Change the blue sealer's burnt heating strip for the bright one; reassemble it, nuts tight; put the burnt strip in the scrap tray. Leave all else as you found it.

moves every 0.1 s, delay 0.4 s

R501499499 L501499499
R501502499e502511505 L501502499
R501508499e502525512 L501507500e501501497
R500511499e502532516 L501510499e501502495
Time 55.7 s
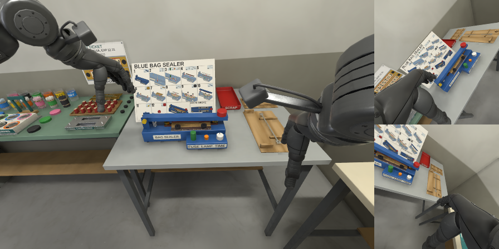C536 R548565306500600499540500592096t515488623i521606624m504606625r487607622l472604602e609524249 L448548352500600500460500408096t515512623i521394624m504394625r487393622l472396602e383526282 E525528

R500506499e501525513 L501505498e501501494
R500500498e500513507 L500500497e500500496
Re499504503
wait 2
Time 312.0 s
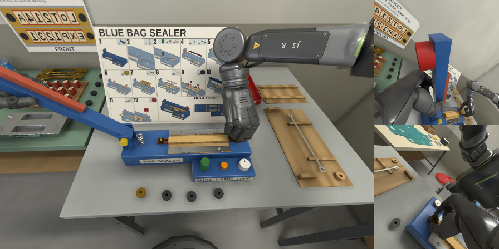C550 R537590317499600500538500408009t516529624i515563626m507544567r490541558l479540553e589525301 L428551311598517506506500400016t515475624i515434626m506455562r490457555l478459551e366551208 E496540

R501499499501437500500e509489491
R501499499501437500500
R500499499501436501500r500501499e529494485 Lt502485496
R500499499501436501500
R501499498501436501500
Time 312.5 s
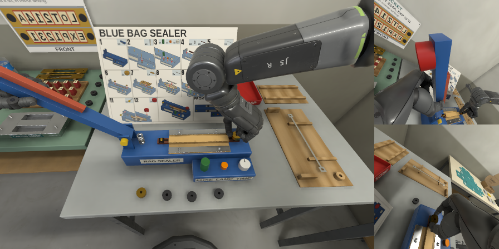C550 R537590317500600499600500494009t516530624i515563626m507545563r490542556l478541551e580514299 L428551311598517506506500400016t515475624i515434626m506455562r490457555l478459551e366551208 E496540

R501499498501437501500
R500499498501437501500
R500499497501440501500
R501499497501446501500e548526462
R501499497501450501500
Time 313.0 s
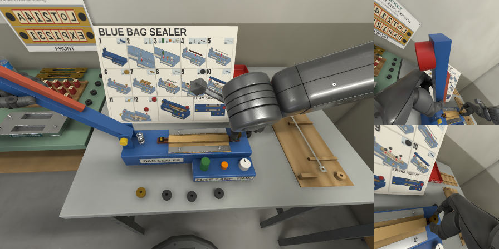C550 R537590317500600499539501592009t515530624i515563626m507545563r490543556l478541551e602515289 L428551311598517506506500400016t514475624i515434626m506455562r490457555l478459551e366551208 E496540

R501499498501455501500
R501499498501458502500
R501499498501461502500e512510486
R501499498501473502500
R501499499500488501500
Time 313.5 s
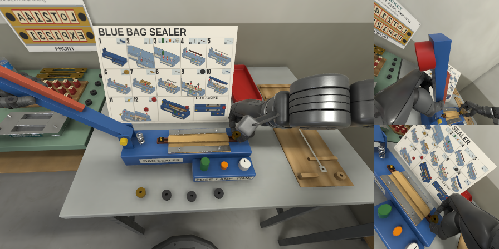C550 R537590317502600500448501586009t515530624i515563626m507545563r490543556l478541551e624528273 L428551311598517506506500400016t514475624i515434626m506455562r490457555l478459551e366551208 E496540

R501499499500497501500
hold
Rt499509498i502489497
R501498498t500504499i501495499
R501498498500501500500t500499500i500501500
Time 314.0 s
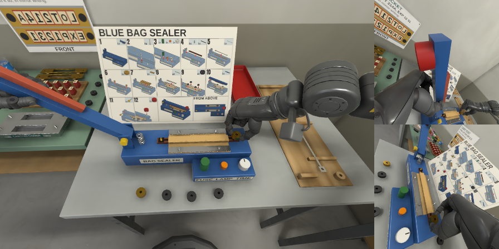C550 R537590318500600500420500560009t515530624i515563626m507545563r490543556l478541551e627531270 L428551311598517506506500400016t514475624i515434626m506455562r490457555l478459551e366551208 E496540

R501498498500513500500
R501498499500527500500t500498500i500501500e499504505
R501498499500536500500t500497500i500501500
R500499499499542500500t500495500i500504499m500500501r500500501
R500499499500546500500t500497500i500504499m500499505r500497503l501498503
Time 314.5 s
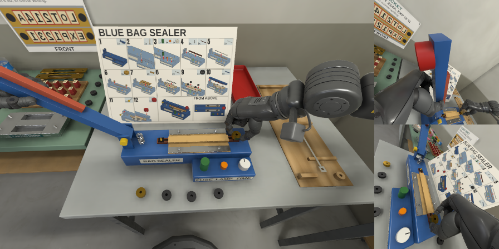C550 R537590317500600500424500565011t515529624i515565626m507545563r490543556l478541551e627530270 L428551311598517506506500400016t514475624i515434626m506455562r490457555l478459551e366551208 E496540

R500500500500550501500i500504499m500499506r500498506l501498505
R500500500500556501500t500499500i500501500m499500506r500499504l500499504e452473539
R500500500499561500500m499500506r500500503l500500502
R500499500499562499500m500499505r500500502l500500502
R500499499499563499500r500500502e443482529
